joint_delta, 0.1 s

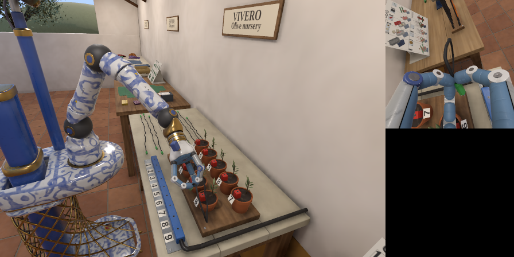R joints 40 24 -8 106 -82 30 -100, 370 -524 252, 3 -82 -58, -52 48 -71, 1, tips 0 0 131, 11 9 132, -9 5 130. Torso joints 522. Base. Camera 143 -928 680, 41 79 -45, 89 -45 3

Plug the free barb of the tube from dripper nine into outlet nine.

R484564476558255512784499t500511491i486489488m512493490 B500500500
